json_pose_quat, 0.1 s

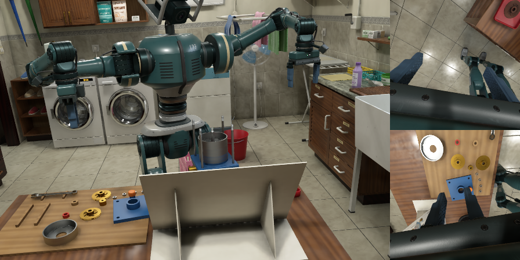R 400 -460 1162, 1 0 -100, -98 18 -1, 32. L 395 405 1168, 0 0 -100, 0 -100 0, 110. Base. Camera 1480 -502 1463, -88 35 -33, 39 92 -6
{"right": {"position": [0.400, -0.460, 1.162], "rotation": [0.003, -0.642, 0.767, -0.002], "gripper": 0.032}, "left": {"position": [0.395, 0.405, 1.168], "rotation": [0.000, 1.000, 0.000, 0.001], "gripper": 0.110}, "base": [0.000, 0.000, 0.000]}

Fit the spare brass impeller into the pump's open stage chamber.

{"right": {"position": [0.400, -0.459, 1.163]}, "base": [-0.001, -0.010, 0.010]}
